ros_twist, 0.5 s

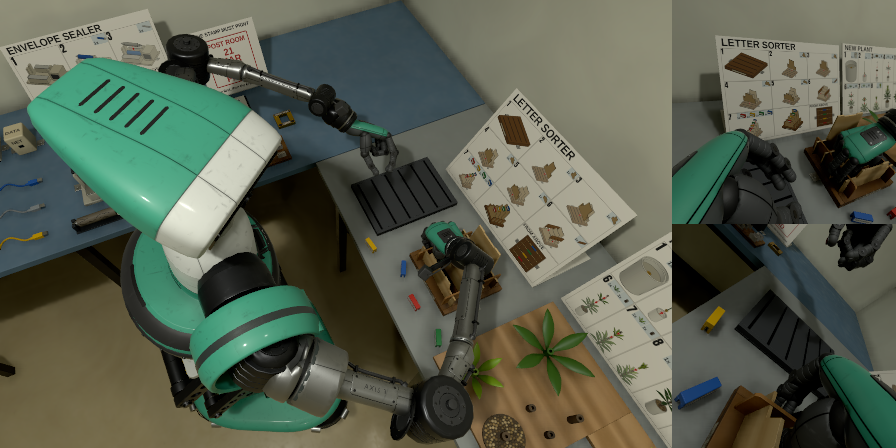R 518 -86 55, 11 8 -99, 10 99 9, 14, tips 15 32 124, 23 61 126, 6 61 126, -10 40 59, -22 40 53. L 472 115 193, -11 -70 -70, -99 16 0, 19, tips 15 -30 124, 24 -64 125, 6 -64 126, -10 -41 66, -21 -39 59. Base. Camera 86 -406 1058, 21 44 -87, 89 -46 -2

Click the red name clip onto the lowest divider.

right_twist: {linear: {x: -0.004, y: 0.000, z: 0.086}, angular: {x: 0.02, y: 0.02, z: -0.04}}
right_gripper: {position: 0.014}
right_thumb: {thumb_x: 0.000, thumb_y: 0.000, thumb_z: 0.000}
right_index: {index_x: 0.002, index_y: 0.000, index_z: 0.000}
right_middle: {middle_x: 0.000, middle_y: -0.001, middle_z: -0.002}
right_ring: {ring_x: 0.000, ring_y: 0.000, ring_z: 0.006}
right_little: {little_x: 0.000, little_y: -0.001, little_z: 0.005}
left_twist: {linear: {x: 0.000, y: 0.000, z: 0.000}, angular: {x: 0.00, y: 0.00, z: 0.00}}
left_gripper: {position: 0.019}
left_thumb: {thumb_x: 0.000, thumb_y: 0.000, thumb_z: 0.000}
left_index: {index_x: 0.000, index_y: 0.000, index_z: 0.000}
left_middle: {middle_x: 0.000, middle_y: 0.000, middle_z: 0.000}
left_ring: {ring_x: 0.000, ring_y: 0.000, ring_z: 0.000}
left_little: {little_x: 0.000, little_y: 0.000, little_z: 0.000}
cmd_vel: {linear: {x: 0.000, y: 0.000}, angular: {z: 0.000}}
